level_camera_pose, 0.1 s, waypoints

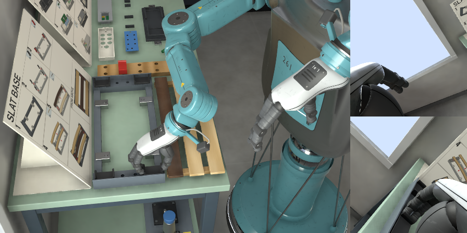R -39 914 699, -1 100 0, -99 -1 -14, 41, tips 14 19 124, 20 75 125, 4 76 125. L 192 564 515, 0 100 0, 89 0 46, 96, tips 15 12 123, 21 -106 124, 4 -106 125. Base. Camera 961, 1 72 69, 100 -2 0
R490729425499600500401499486041t500500500i500500500m500500500 L548641379500600500589500546096t500500500i500500500m500500500 B500500500

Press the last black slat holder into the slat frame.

R490729425500600501401500487027t504541484i500472492m501484496
